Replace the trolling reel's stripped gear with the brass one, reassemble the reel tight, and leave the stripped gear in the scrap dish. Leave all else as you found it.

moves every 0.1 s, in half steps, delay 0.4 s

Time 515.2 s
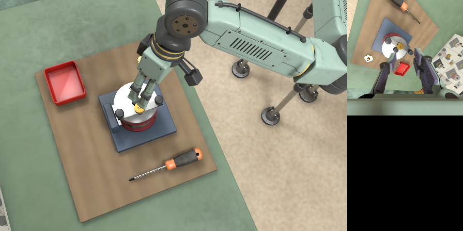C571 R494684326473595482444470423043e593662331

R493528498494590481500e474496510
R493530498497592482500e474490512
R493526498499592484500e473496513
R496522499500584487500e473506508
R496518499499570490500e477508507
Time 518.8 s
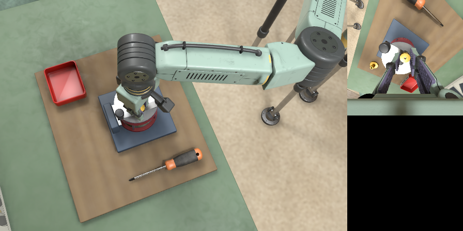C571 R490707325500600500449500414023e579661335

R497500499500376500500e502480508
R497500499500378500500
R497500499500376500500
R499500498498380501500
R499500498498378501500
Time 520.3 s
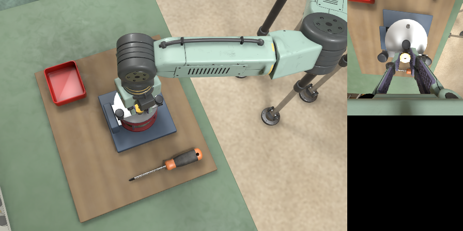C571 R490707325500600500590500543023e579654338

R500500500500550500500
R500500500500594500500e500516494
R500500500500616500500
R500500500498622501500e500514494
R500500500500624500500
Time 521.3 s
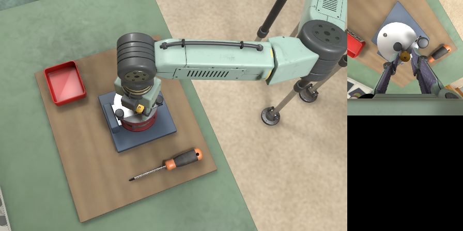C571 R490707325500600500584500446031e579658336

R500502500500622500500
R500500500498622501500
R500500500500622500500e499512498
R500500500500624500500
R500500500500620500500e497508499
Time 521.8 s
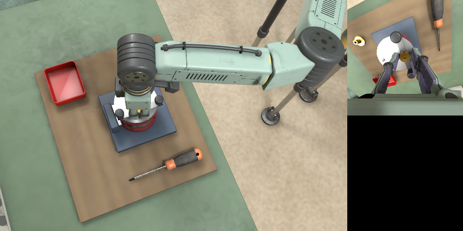C571 R490707325500600500500500400031e579662335

R500500500500624500500
R500500500498624501500e499506498
R500500500498624501500
R500500500500622500500e502506499
R500500500500614500489
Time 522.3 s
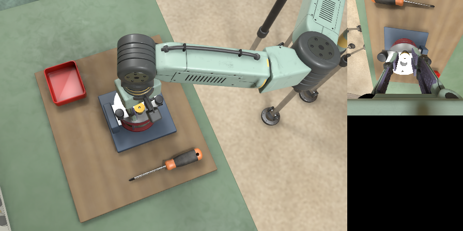C571 R490707325500600501406500465031e578666334

R500500500500574500500
R500500500500530500500
R500500500
R500500500500500500493
hold
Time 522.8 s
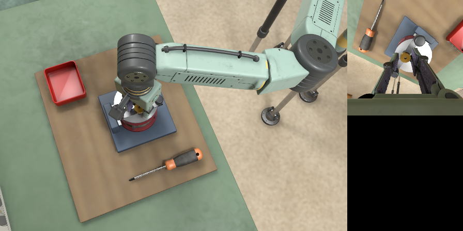C571 R490707325500600500426500567031e578668334

R500500500500492500500
R500500500500450500500e503490501
R500500500500404500500
R500500500500382500500
R498500501500380500500e501490502
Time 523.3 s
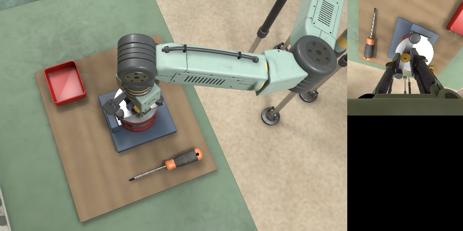C571 R490707325500600500435500576023e577668334

R498500501500380500500
R498500501500376500500e501486504
R498500501500378500500
R497500499500376500500e501486504
R497500499500376500500
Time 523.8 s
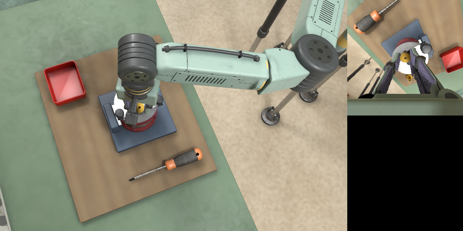C571 R490707325500600500400500509023e578667334

R497500499500376500500e501486504
R497500499500376500500
R497500499500380500500e502484506
R497500499500378500500
R499500496501378502500e503484503
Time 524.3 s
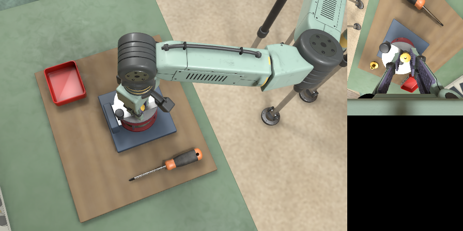C571 R491707325500600500448500414023e579664335

R499500496500374500500
R499500496500376500500e502482506
R499500496500376500500
R499500498498376501500e504480507
R501500497498376501500
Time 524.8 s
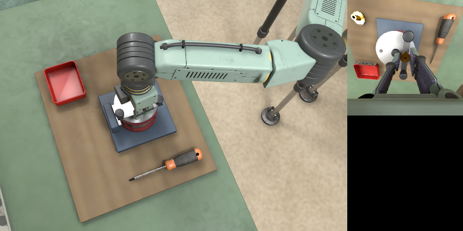C571 R490707325500600500554500416023e579660336

R501500497500382500500e502478508
R501500497500424500500
R501500497500470500500
hold
hold
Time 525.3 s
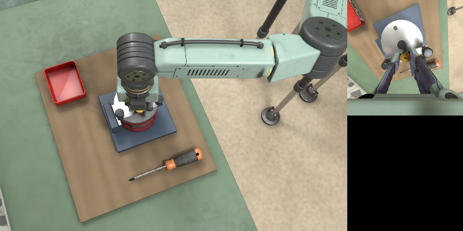C571 R490707325500600500599500511023e579656337

R501500497500500500510
R501500497500500500508
hold
hold
R501500502500528500500
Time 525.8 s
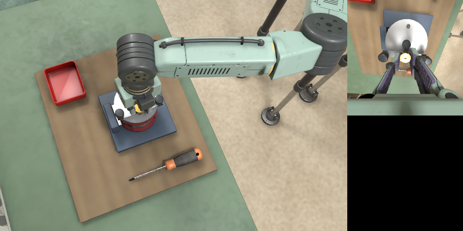C571 R490707325500600500590500543023e579654338

R500500500500574500500
R500500500498608501500e498514494
R500500500498622501500
R500500500500622500500e496514495
R500500500500620500500
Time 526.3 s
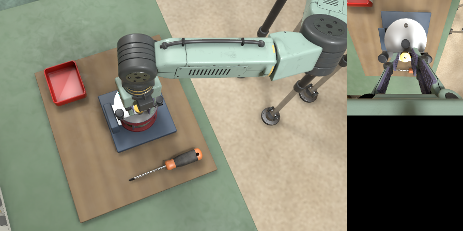C571 R490707325500600500593500536031e580654337

R498500501500624500500e497514497
R500500500500624500500
R500500500500624500500e497514497
R500502500498620501500
R500500500498622501500e497510497
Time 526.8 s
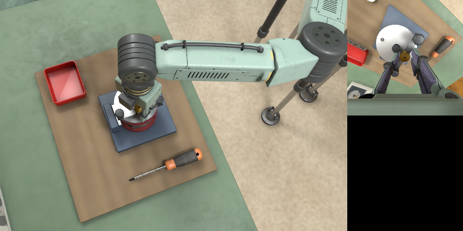C571 R490707325499600500571501430031e579659336

R500500500500622500500
R500500500500624500500e497510499
R500500500498620501500
R500500500498620501500e499508498
R500500500500624500500
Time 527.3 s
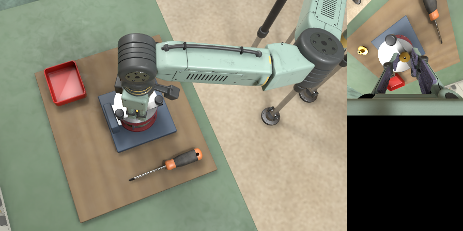C571 R490707325500600500467500405031e579663335

R500500500500622500500e497506499
R500502500500620500500
R500500500498622501500e497508499
R500500500498622501500
R500500500500594500489e500502500
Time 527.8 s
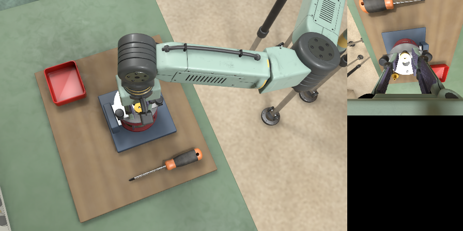C571 R490707325500600500401500488031e578666334

R501500502500550500500
hold
R500500500
R500500500500500500493
hold
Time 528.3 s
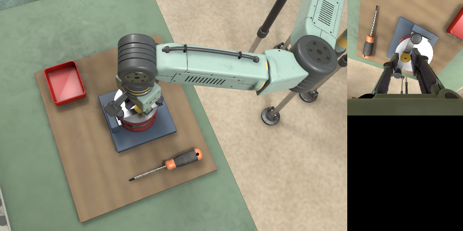C571 R490707325500600500434500575029e578668334

R500500500500472500500
R500500500500426500500
R500500500502390499500e496494501
R498500501502378499500
R498500501500380500500e499488503
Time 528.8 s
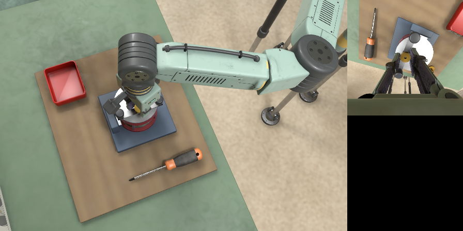C571 R490707325499600500434500575023e578668334

R497500499500378500500
R499500498500378500500e505486503
R499500498500378500500
R499500498499376498500e499486504
R497500499500376500500
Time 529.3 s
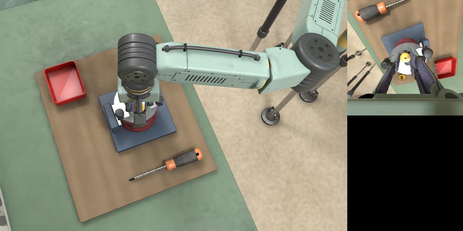C571 R490707325500600500401500486023e578666334

R499500498500378500500e503486503
R499500498500378500500
R499500498500378500500e501484504
R499500498500378500500
R499500498500378500500e502482506
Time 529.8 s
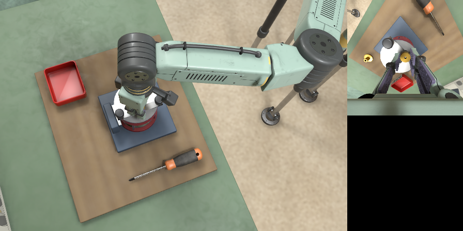C571 R490707325500600500469500405023e578664335

R499500498500376500500
R501500497500378500500e499484504
R501500497500378500500e502480506
R501500497500376500500
R501500497500376500500e500480508
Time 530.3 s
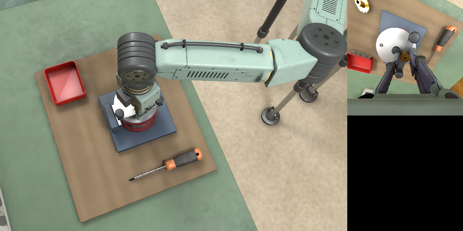C571 R490707325500600500563500423023e579660336

R501500497500402500500
R502500499500452500500
hold
hold
hold
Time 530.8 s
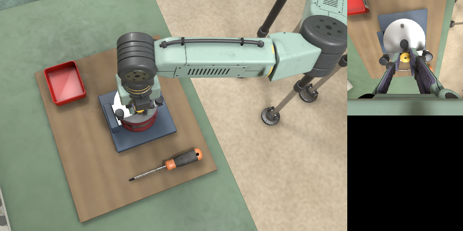C571 R490707325500600500595500532023e579655337

R502500499500502500510
R502500499500502500507
hold
hold
R500500500500526500500
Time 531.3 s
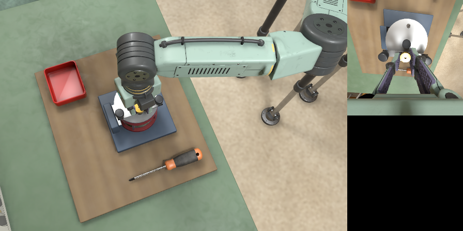C571 R490707325500600500590500544023e579654338

R500500500500574500500e499508496
R500500500500608500500
R500500500500622500500e496518493
R500502500500620500500
R498500501500622500500e497514497
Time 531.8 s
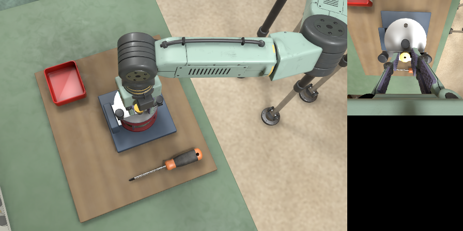C571 R490706325500600500595500531030e580655337

R500502500500622500500
R500500500500624500500e497512497
R500500500500624500500
R500500500498624501500e497512497
R500500500498624501500
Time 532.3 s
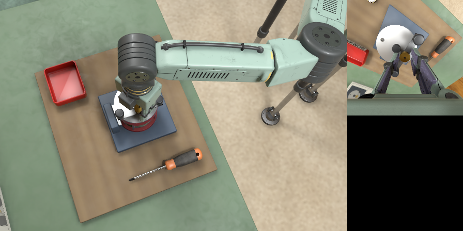C571 R490706325500600500571501430030e579659336

R500500500498620501500e497510497
R500500500500620500500
R500500500500622500500e497508499
R500502500500622500500
R500500500498622501500e499508498
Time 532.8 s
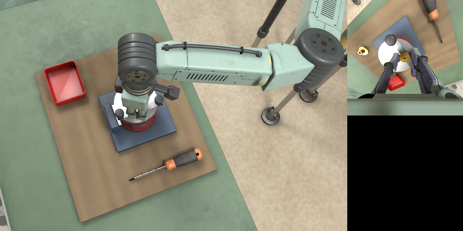C571 R490706325499600500467500406030e579663335

R500500500498624501500
R500500500500622500500e496506499
R500500500499622498500
R500500500498622501500e497506499
R500500500500598500490
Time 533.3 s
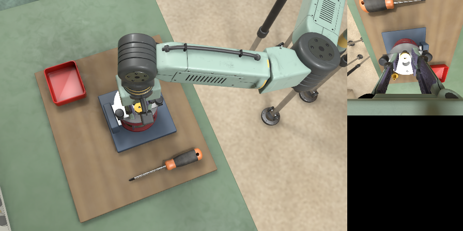C571 R490707325499600500401499487030e578666334

R500500500500548500500
hold
hold
R500500500500500500494
hold
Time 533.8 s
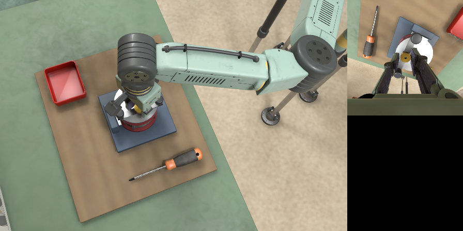C571 R490707325500600500434500575026e578668334

hold
hold
R502500499500472500500
R502500499500426500500e500492500
R502500499500392500500
R500500500500380500500e501490502
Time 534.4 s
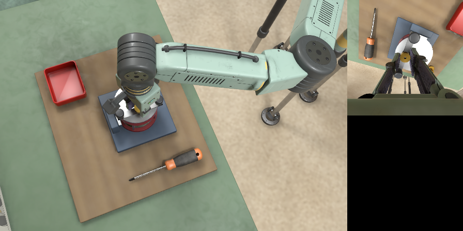C571 R490707325500600500435500576023e577668334

R500500500500378500500
R500500500500376500500e503486503
R500500500502376499500
R500500500502376499500e503486503
R500500500500380500500
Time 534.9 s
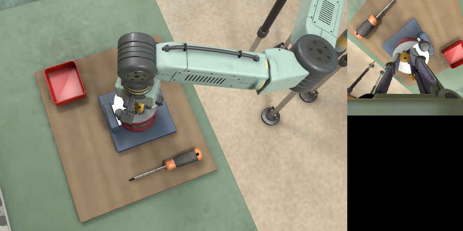C571 R490707325500600500402500519023e578667334

R500500500500378500500e499486503
R500500500500376500500
R499500498500378500500e501486504
R499500498500376500500
R499500498500378500500e499484504
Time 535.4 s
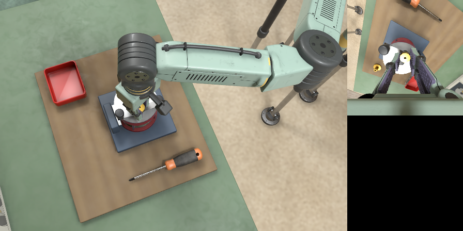C571 R490706325500600500439500420023e578664334

R499500498500380500500
R499500498500378500500e502482506
R499500498500376500500
R499500498500378500500e502484506
R499500498500378500500e502480508
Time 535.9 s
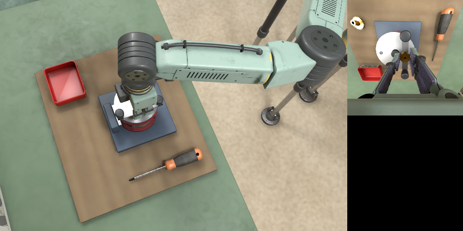C571 R490706325500600500545500411023e579661335

R499500498500376500500
R499500498500404500500e502482508
R501500497500452500500
hold
hold
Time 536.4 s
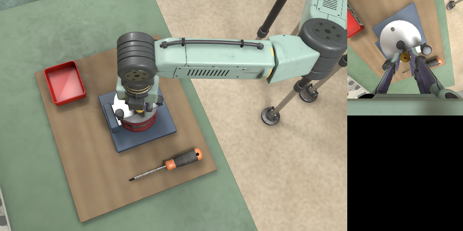C571 R490706325500600500600500501023e579656337

R501500497500500500510
R501500497500500500507
hold
hold
R498500501500510500500
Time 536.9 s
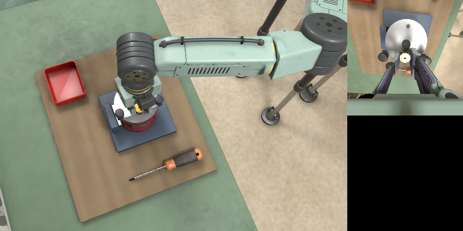C571 R490706325500600500590500543023e579654338

R498500501500550500500
R500500500500594500500
R500500500500618500500e500518494
R500502500500620500500
R500500500500622500500e499512496
